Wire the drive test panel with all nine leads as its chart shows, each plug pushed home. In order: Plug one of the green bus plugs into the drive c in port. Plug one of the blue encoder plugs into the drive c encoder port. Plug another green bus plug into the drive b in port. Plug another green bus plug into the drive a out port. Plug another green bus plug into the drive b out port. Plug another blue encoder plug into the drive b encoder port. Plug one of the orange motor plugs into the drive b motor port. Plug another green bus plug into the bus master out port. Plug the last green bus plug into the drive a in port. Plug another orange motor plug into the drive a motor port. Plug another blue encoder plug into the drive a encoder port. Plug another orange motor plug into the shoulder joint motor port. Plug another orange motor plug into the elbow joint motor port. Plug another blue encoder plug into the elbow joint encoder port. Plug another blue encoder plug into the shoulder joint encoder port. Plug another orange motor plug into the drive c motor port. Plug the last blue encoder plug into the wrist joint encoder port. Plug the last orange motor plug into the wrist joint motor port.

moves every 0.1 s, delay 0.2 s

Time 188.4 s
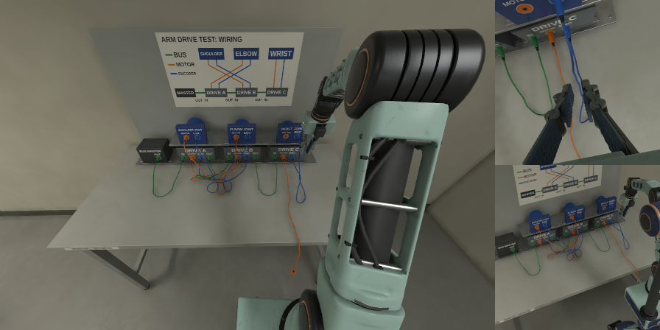C543 R565616396500597523600500501017e545517301

R499527443493500500500
R499531444493500500500
R499534448494500500500
R499539455495500500500
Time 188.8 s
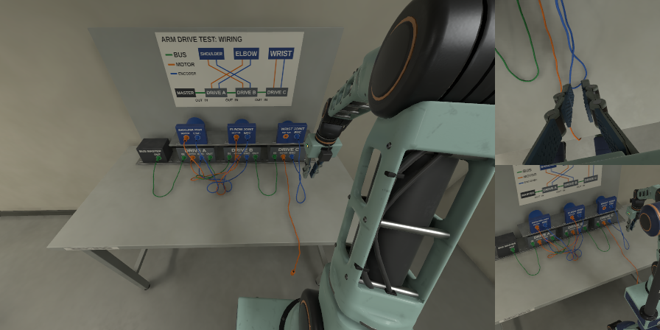C543 R565626370500599513600500502017e544511289

R499542462495499500500
R499537475
R500527488
R500516495
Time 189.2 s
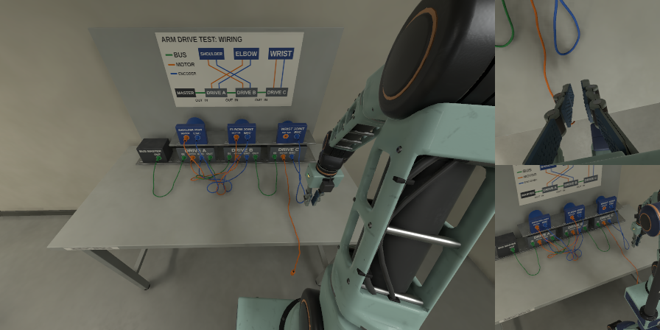C543 R564643350500600506600500503017e544510288

hold
R500501500
hold
hold
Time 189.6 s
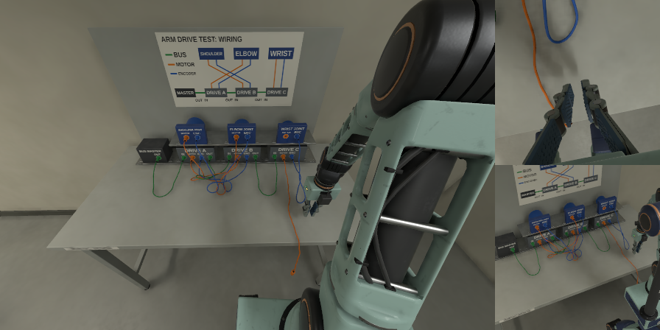C543 R564651346500600505600500503017e546512292

B496503500
B486509500
B472517500
B462522501
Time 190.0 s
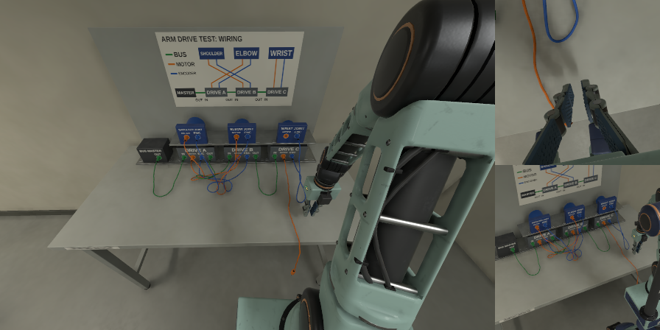C543 R564651346500600505600500503017e546512292

B460524501
B466521501
B478514500
hold
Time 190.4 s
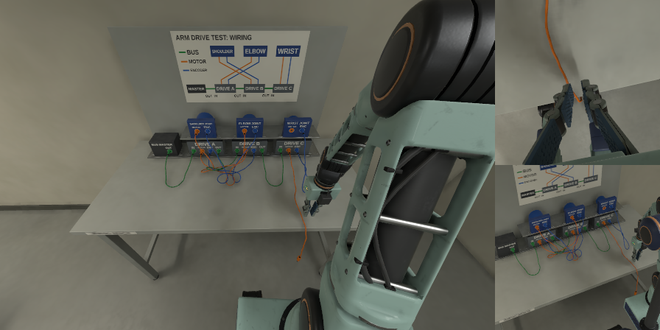C543 R564651347500600505600500503017e547512294

hold
hold
hold
hold
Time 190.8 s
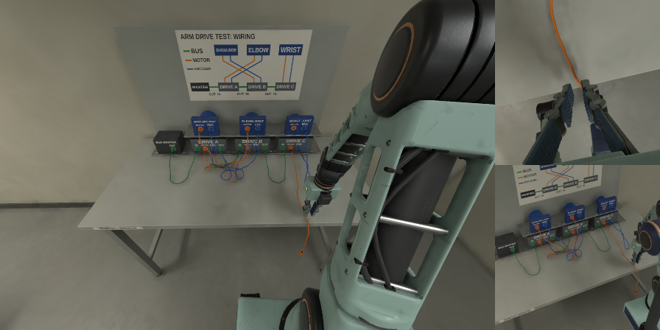C543 R564651346500600505600500503017e545512292

hold
R500506500
R501512500
R501519500
R500522500
